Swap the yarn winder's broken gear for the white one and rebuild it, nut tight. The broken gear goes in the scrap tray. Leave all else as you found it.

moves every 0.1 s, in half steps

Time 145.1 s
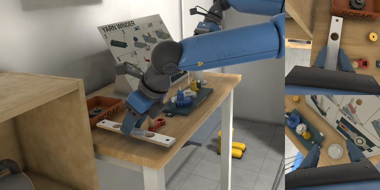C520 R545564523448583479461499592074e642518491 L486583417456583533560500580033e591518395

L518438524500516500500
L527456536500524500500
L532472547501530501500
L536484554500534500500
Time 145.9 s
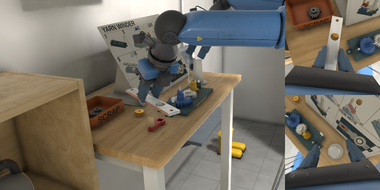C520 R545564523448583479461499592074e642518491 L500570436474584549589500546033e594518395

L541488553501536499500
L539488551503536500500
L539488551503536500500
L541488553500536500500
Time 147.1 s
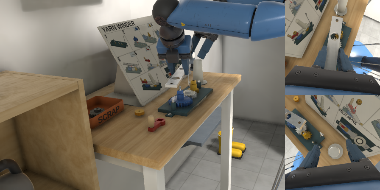C520 R545564523448583479461499592074e642518491 L527564471519583552594500466033e585517400

L532498538500530500500
L525512531500524500500
L517532520500514500500
L510546510500508500500
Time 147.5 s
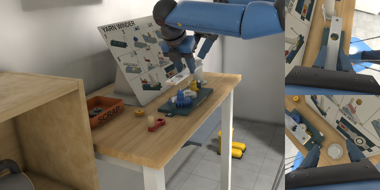C520 R545564523448583479461499592074e642518491 L533567478528583547586500449033e581517404

L503542503
L500530500
L500514497
hold
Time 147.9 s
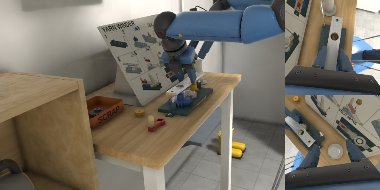C520 R545564523448583479461499592074e642518491 L533574479529583547585500448033e580517404

hold
L500500500
hold
hold
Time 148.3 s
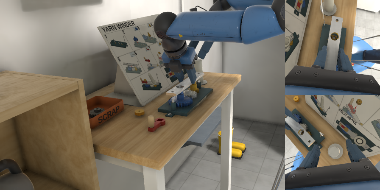C520 R545564523448583479461499592074e642518491 L533574479529583547585500448033e580517404

L500500500501500499500
L500502500
L500506500
L500508500
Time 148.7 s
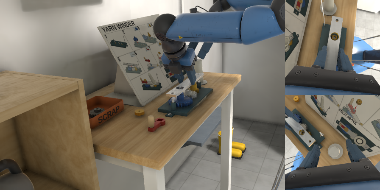C520 R545564523448583479461499592074e642518491 L533575479530583548585499448033e580517404

L501510499
L501510499
L500510500
L500510500
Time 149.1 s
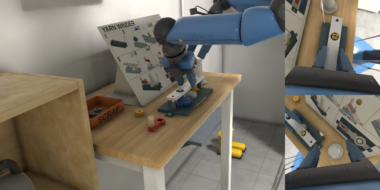C520 R545564523448583479461499592074e642518491 L533578479530583548585499448033e580517404

L501510499
L500508500
L500508500
L500508500
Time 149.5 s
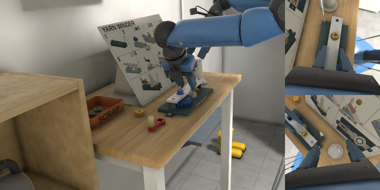C520 R545564523448583479461499592074e642518491 L533580479530583548585499448033e579516405

L500506500
hold
hold
L500502500500500500515
hold
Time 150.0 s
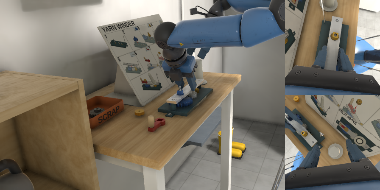C520 R545564523448583479461499592074e642518491 L533580479529583548585500448033e579516405

hold
hold
hold
hold
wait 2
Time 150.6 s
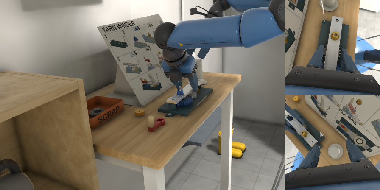C520 R545564523448583479461499592074e642518491 L533581479529583548585500448048e579516405

L501486499
L500472497
L494460491
L487454479500500500508
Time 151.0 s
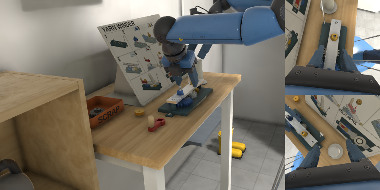C520 R545564523448583479461499592074e642518491 L533575478529583548585500448048e580517404

L475470457
L461492437500502500500
L453506423499502501500
L447514415
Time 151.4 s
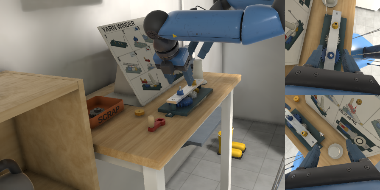C520 R545564523448583479461499592074e642518491 L526572467529583548585500448056e579517402

L446518413497502500500
L446518413
L448516419499502501500
L455514429497502503500
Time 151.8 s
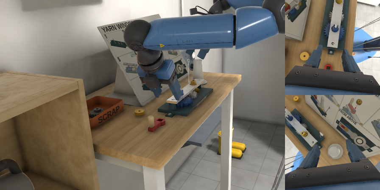C520 R545564523448583479461499592074e642518491 L513576446530583547585500447056e573516400

L468510447
L480506466
L492502486
L497500497
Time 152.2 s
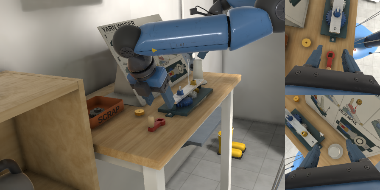C520 R545564523448583479461499592074e642518491 L508577438529584546584500446056e569515399

hold
hold
hold
hold
L501502499
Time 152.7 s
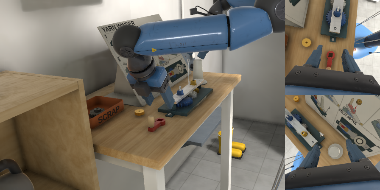C520 R545564523448583479461499592074e642518491 L508577438529584546584500446056e569515399

hold
L500500500
hold
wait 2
L500512500500500500488
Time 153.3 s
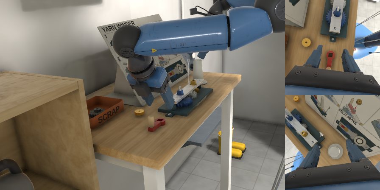C520 R545564523448583479461499592074e642518491 L508578438529584546584500446056e569515399

L500526500
L500540500500498500500
L500548497
L500540497
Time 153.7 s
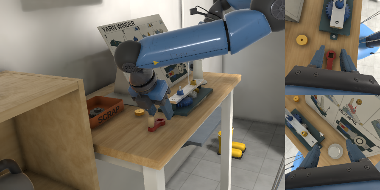C520 R545564523448583479461499592074e642518491 L508587438529584546585500447044e567514399

L499526499
L500512500
hold
hold
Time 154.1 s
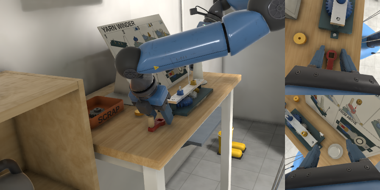C520 R545564523448583479461499592074e642518491 L508589438529584546585500447044e566514399

L500500500500500500460
L500500500500500500460
L500500500500500500460
hold
hold
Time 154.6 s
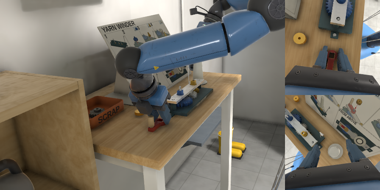C520 R545564523448583479461499592074e642518491 L508590438529584546585500447029e566514399

L500498500500500500470
hold
hold
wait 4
L500490500
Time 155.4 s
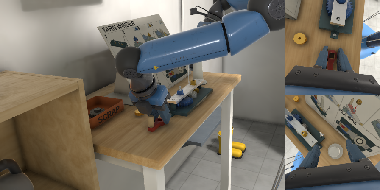C520 R545564523448583479461499592074e642518491 L508589438529584546585500447029e566514399

L500474500
L504454504
L510436513
L521430533
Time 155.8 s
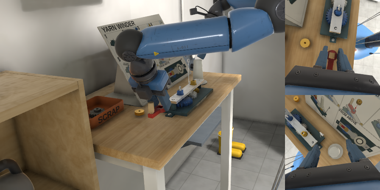C520 R545564523448583479461499592074e642518491 L510578440528584546585500447029e570515399

L532434550
L540446564501498499500
L546458575
L549466575
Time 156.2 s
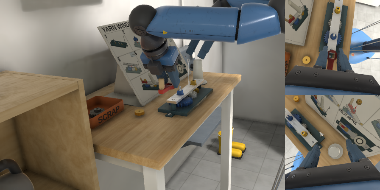C520 R545564523448583479461499592074e642518491 L518567454528584546585500448029e577516400

L545472571
L538488558
L526506544
L515528527
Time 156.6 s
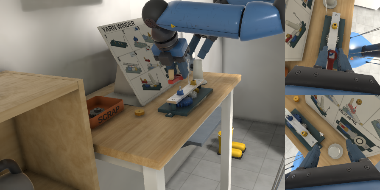C520 R545564523448583479461499592074e642518491 L526566466528584546585500448029e580517402

L507542513
L503538503
L500526500
L500514500
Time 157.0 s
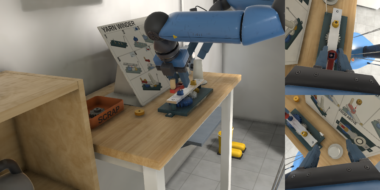C520 R545564523448583479461499592074e642518491 L526574467529584546585500448029e580517402

hold
hold
hold
L500502500
L500504500
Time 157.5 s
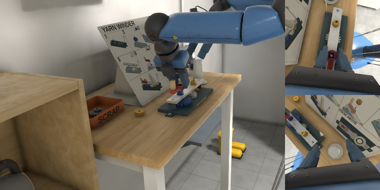C520 R545564523448583479461499592074e642518491 L526574467528584546585500448029e580517402

L500506500
L500510500
L500512500
L500510500
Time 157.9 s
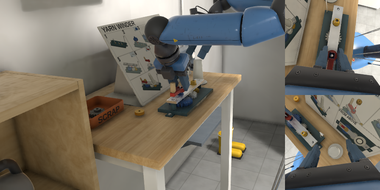C520 R545564523448583479461499592074e642518491 L526576467528584546585500448029e579517402

L500510500
L501510499
L501508499
hold
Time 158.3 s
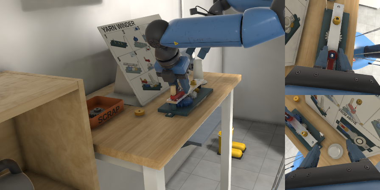C520 R545564523448583479461499592074e642518491 L526578467528584546585500448029e579517402

L500500500
hold
L500500500500498500516
hold
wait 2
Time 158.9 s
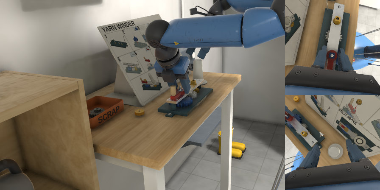C520 R545564523448583479461499592074e642518491 L526578467528584547586500449041e579517402

hold
hold
L500486500
L499470499
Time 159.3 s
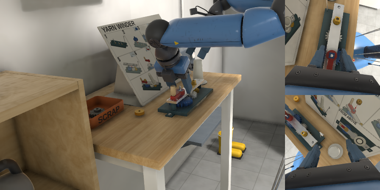C520 R545564523448583479461499592074e642518491 L526577467528584547586500449045e580517402

L492450497497500503500
L483434494493500504497
L462440487484502510500
L441458480474502514500
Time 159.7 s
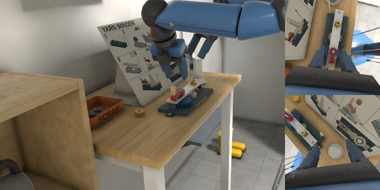C520 R545564523448583479461499592074e642518491 L522565465524588541586501448045e578516403

L420486472467500518500
L404512465462500524500
L401530462460500525500
L408540467463500525500
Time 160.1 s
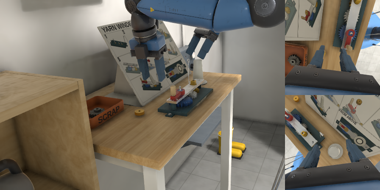C520 R545564523448583479461499592074e642518491 L502566458510598516586499448045e566513410

L432554474472502520500
L458564483482502513500
L480554491491500508500
L493536499
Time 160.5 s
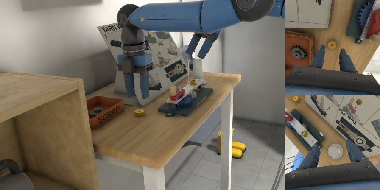C520 R545564523448583479461499592074e642518491 L491578454500600500585500448042e560510414

L500520500
L501506499500500500500
hold
hold
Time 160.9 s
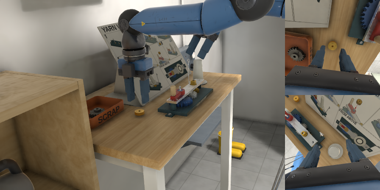C520 R545564523448583479461499592074e642518491 L491580454500600500585500448042e560510414

L501510501
L501522501
L500532500
L500538500
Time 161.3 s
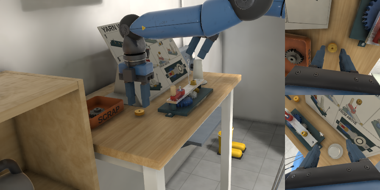C520 R545564523448583479461499592074e642518491 L492585454500600500585500448042e559509415

L500534500
L500522500
L500510500
hold
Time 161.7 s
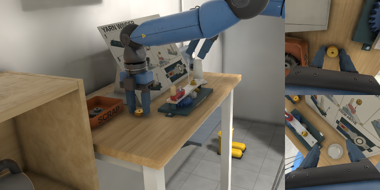C520 R545564523448583479461499592074e642518491 L491590454500600500585500448042e558509415

hold
L500500500500500500460
hold
hold
hold
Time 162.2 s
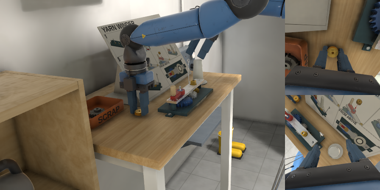C520 R545564523448583479461499592074e642518491 L491591454500600500585500448030e558509415

hold
hold
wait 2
L503486500
L503470500
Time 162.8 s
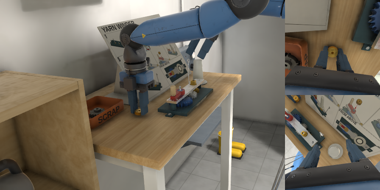C520 R545564523448583479461499592074e642518491 L492589454500600500585500448027e558509415

L503446500500498500500
L507424501500494500500
L516422504500486500500
L524434507499478499500
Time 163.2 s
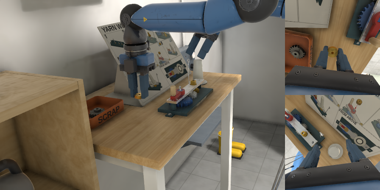C520 R545564523448583479461499592074e642518491 L493575455499600501588501453027e562511413

L532454510499472499500
L538472510500466500500
L539482512500464500500
L539486512501464499500
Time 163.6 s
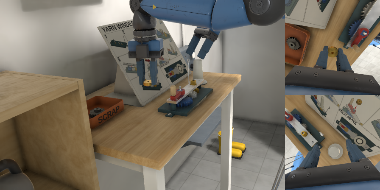C520 R545564523448583479461499592074e642518491 L501568457499600500597501476027e568513412

L538488513501464499500
L539490512499464499500
L538488510500464500500
L538488510500464500500
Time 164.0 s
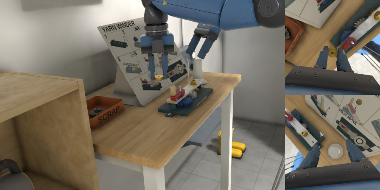C520 R545564523448583479461499592074e642518491 L510565460500600500600500503027e573514411

L539488512500466500500
L539488512500466500500
L539488512501464499500
L537488512501464499500
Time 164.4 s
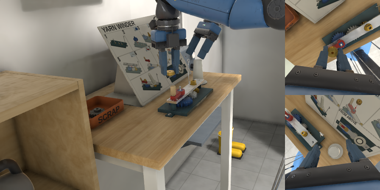C520 R545564523448583479461499592074e642518491 L518562462499600500595500530027e577516409

L532496510500470500500
L528506509500474500500
L520528506500482500500
L511544503499490499500
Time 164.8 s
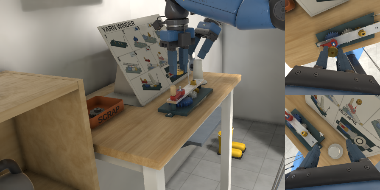C520 R545564523448583479461499592074e642518491 L524565464499600500587501549027e580516408

L504542501
L500530500
L500516500
hold
